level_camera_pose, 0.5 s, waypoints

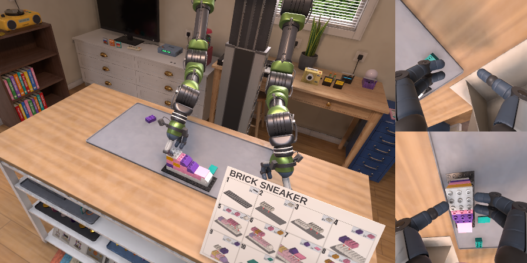R -38 701 756, -2 100 -1, 46 2 89, 41, tips 0 -29 129, 12 29 132, -12 29 131. L 319 684 589, -1 100 2, 35 2 -94, 56, tips 0 37 135, 12 -36 136, -12 -36 135. Base. Camera 1662, 5 61 79, 100 -8 0
R490675439498600499546502589041t500500500i500500500m500500500 L580671397499600502535502406056t500500500i500500500m500500500 B500500500

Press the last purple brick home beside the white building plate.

R472667455497600499560502580047t500496500i500503499m500502500 L561669416499600502520502402055i500501499
